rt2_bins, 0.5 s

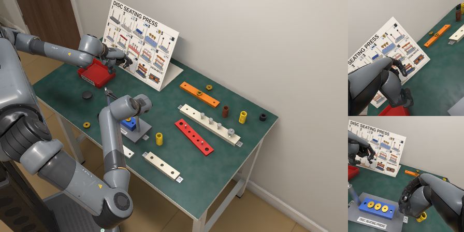R 456 -8 166, -10 35 -93, 97 26 -1, 22, tips 17 25 123, 25 64 124, 6 64 125, -14 43 57. L 490 259 145, 0 0 -100, -97 -26 0, 19, tips 17 -22 108, 26 -70 109, 6 -44 75, -13 -40 67. Base. Camera 182 -833 1222, 29 54 -79, 88 -47 0

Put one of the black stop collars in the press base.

0 129 129 100 124 128 128 235 128 128 128 128 128 128 128 128 128 128 128 128 128 128 128 128 128 128 205 128 128 128 128 128 128 128 128 128 128 128 128 128 128 128
